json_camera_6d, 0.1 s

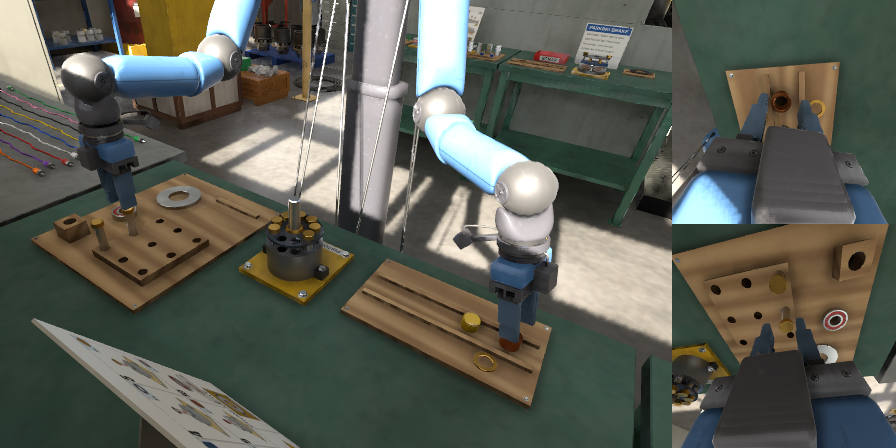R -413 -50 783, -5 84 55, -84 -33 44, 34. L 285 156 638, 12 92 38, -74 34 -58, 44. Base. Camera 516, 5 -83 -55
{"right": {"position": [-0.413, -0.050, 0.783], "rotation": [-0.547, 0.434, -0.716, -0.835, -0.335, 0.436], "gripper": 0.034}, "left": {"position": [0.285, 0.156, 0.638], "rotation": [0.662, 0.212, -0.719, -0.740, 0.337, -0.582], "gripper": 0.044}, "base": [0.000, 0.000, 0.000]}

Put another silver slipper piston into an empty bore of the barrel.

{"right": {"position": [-0.415, -0.050, 0.784], "rotation": [-0.546, 0.433, -0.717, -0.836, -0.337, 0.433], "gripper": 0.034}, "left": {"position": [0.285, 0.157, 0.638], "rotation": [0.662, 0.213, -0.719, -0.740, 0.338, -0.582], "gripper": 0.045}, "base": [0.000, 0.000, 0.000]}
